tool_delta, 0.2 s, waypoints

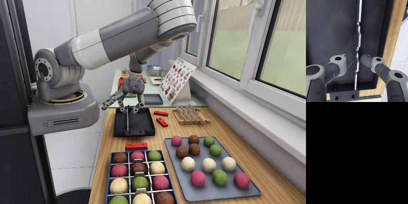R -101 386 837, -14 99 -3, -98 -15 -14, 13, tips 0 -19 175, 30 124 157, 0 17 178, -30 124 157. Base. Camera 462, 2 37 93, 100 -5 0

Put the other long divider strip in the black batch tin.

R498470476500500500492t500505498i500498502m500491497r500498502 B500500500
